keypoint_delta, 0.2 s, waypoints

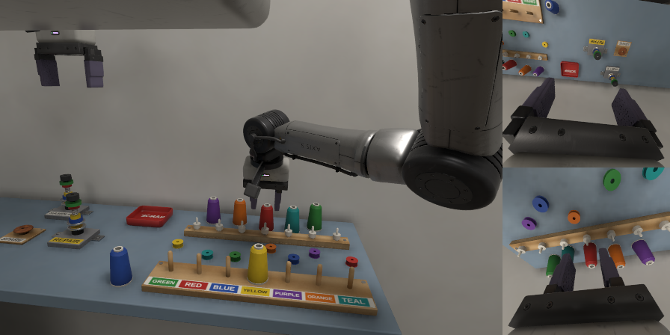R 39 264 657, 3 97 25, -99 0 12, 41. L -365 10 654, 0 100 0, -98 0 20, 94. Base. Camera 378, 1 27 96, 100 -2 0

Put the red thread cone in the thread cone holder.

R509500550506500500498500500 L501500500 B501500500
